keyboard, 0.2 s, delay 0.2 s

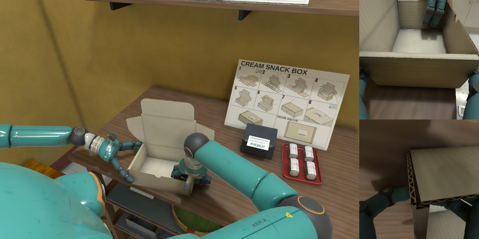R 12 662 529, -8 96 26, -97 -14 22, 21, tips 0 -19 128, 12 20 129, -12 18 129. L -176 633 598, 89 40 -20, -24 5 -97, 126, tips 0 77 144, 12 -83 141, -12 -80 143. Base. Camera 676, -2 59 80, 100 4 0

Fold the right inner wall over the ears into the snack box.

R> d1 r2 s1 i1 j1 x21 middle 0 -1 0
